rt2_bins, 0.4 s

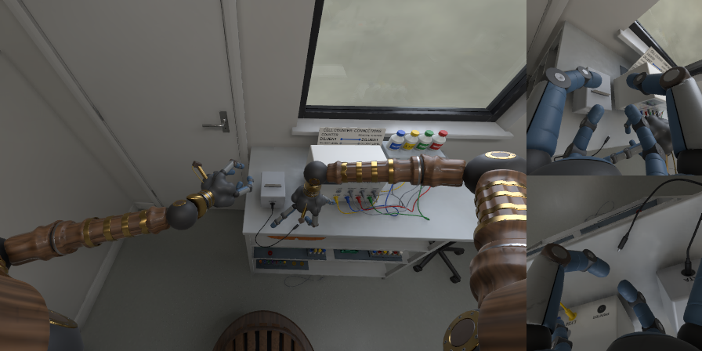R 567 -176 939, 0 -1 -100, 92 38 0, 24, tips 0 -22 163, 146 0 158, 0 21 163, -145 0 159. L 626 91 1133, 80 -47 -38, 36 -12 92, 56, tips 0 38 179, 38 0 179, 0 -37 179, -38 0 179. Base. Head 0 50. Camera 114 1 1754, 64 0 -77, 0 -100 0

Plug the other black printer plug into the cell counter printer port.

0 126 143 124 129 128 142 224 128 128 128 128 128 128 128 128 128 128 128 128 128 128 128 128 128 128 182 128 128 128 128 128 128 128 128 128 128 128 128 128 128 128 128 128
